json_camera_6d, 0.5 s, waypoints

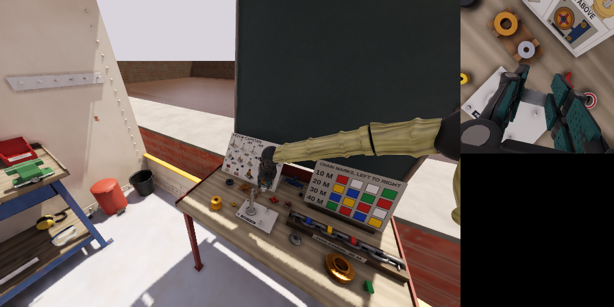R 183 162 839, 2 66 75, 100 5 -7, 33. Base. Camera 1546, 0 -86 -52
{"arm": {"position": [0.183, 0.162, 0.839], "rotation": [0.080, -0.751, 0.656, 0.997, 0.047, -0.068], "gripper": 0.033}, "base": [0.000, 0.000, 0.000]}

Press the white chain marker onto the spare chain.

{"arm": {"position": [0.299, 0.210, 0.777], "rotation": [0.561, -0.650, 0.513, 0.810, 0.303, -0.502], "gripper": 0.000}, "base": [0.000, 0.000, 0.000]}
